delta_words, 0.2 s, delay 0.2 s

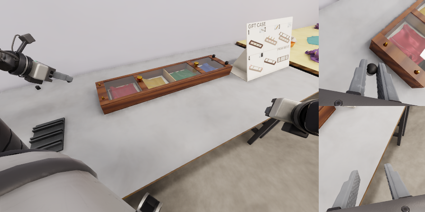R 354 276 245, 37 66 65, 87 0 -50, 42. L -373 276 438, 35 72 60, 87 0 -50, 17. Base. Head 30 45. Camera 418, 0 71 71, 100 0 0

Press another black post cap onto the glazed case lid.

R away 1 tipaway 0 L right 55 down 34 away 39 cw 3 close 9 B500500500
